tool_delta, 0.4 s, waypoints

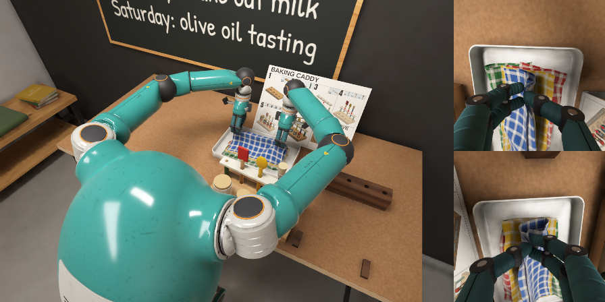R 218 737 767, -6 99 -11, -46 -12 -88, 0, tips 0 -5 141, 12 8 144, -12 6 146. L 50 743 861, -7 99 -10, 47 12 87, 0, tips 0 1 141, 12 -15 146, -12 -14 146. Base. Camera 828, 0 71 70, 100 0 0

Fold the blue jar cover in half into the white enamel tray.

R501488507500499500500t500518490i500485493m500480489 L500512508500500500500t500484490i500519492m500519491 B500500500
